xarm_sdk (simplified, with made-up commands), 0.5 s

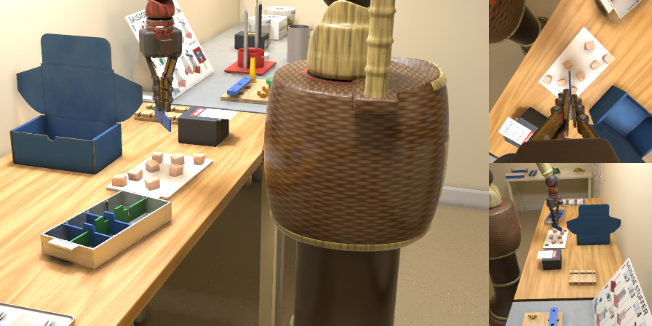R 463 -126 168, 0 -1 -100, 86 51 0, 3. Camera 51 1584 673, 11 -93 -35, -99 -13 1
arm.set_servo_cartesian([462.8, -125.8, 167.6, -179.8, 0.8, 120.8])
arm.set_gripper_position(20)

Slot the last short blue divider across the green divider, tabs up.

arm.set_servo_cartesian([453.6, 5.5, 171.1, -180.0, 0.1, 134.2])
arm.set_gripper_position(0)
